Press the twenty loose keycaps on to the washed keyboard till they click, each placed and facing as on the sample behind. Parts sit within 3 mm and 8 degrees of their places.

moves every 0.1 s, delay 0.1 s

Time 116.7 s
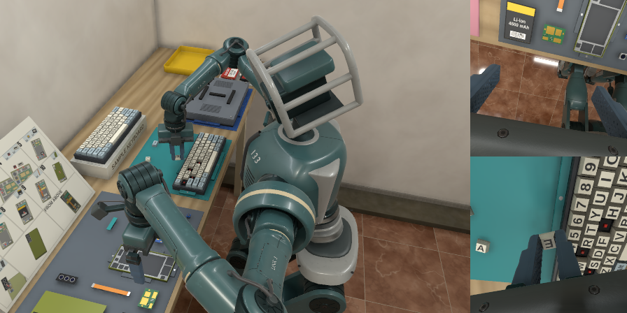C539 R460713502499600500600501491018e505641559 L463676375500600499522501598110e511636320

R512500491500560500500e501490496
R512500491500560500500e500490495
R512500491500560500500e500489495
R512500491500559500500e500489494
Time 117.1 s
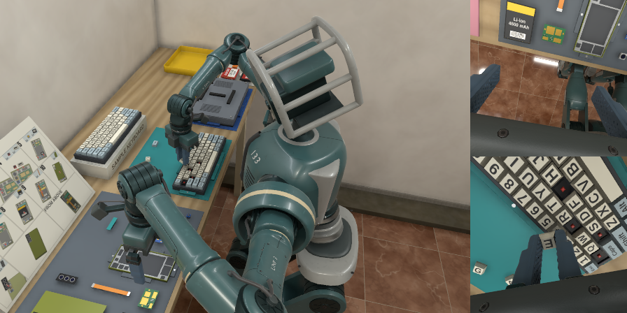C539 R465713498499600500558500419018e505636557 L463676376500600499522501598110e511635320

R511501491500555500500e500489494
R510501493500548500500e500490494
R507503495500534500500
R504504497500519500500
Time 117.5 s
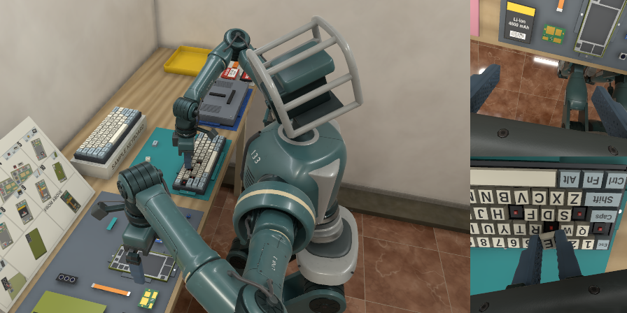C539 R470713494499600500489500401018e505632555 L463676375500600499522501598110e511635320

R501503499500508500500
hold
hold
R500503500500500500500
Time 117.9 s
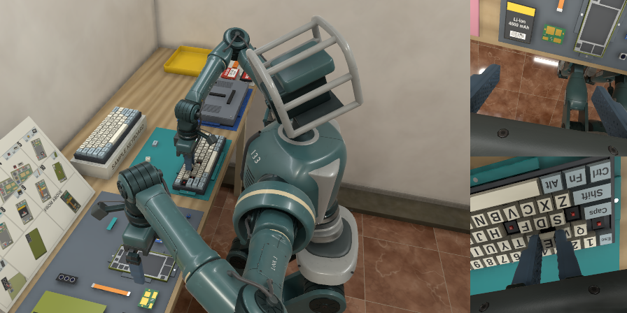C539 R470714494499600500477500403018e505632555 L463676376500600499522501598110e511636320

R500505500
R500504500
R500502500500500500510
R500501500500500500505
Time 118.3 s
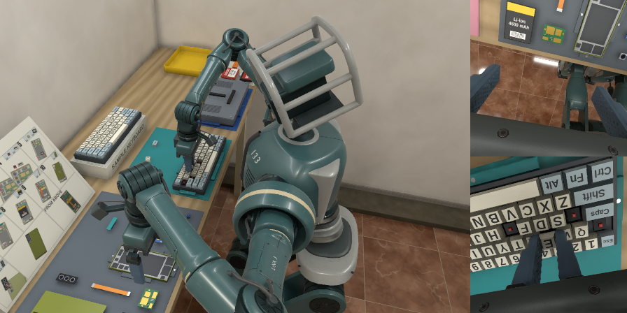C539 R470716494499600500477500403018e504633555 L463676376500600499522501598110e511636320

hold
hold
R500500500
R500498500
R500496500500500500477
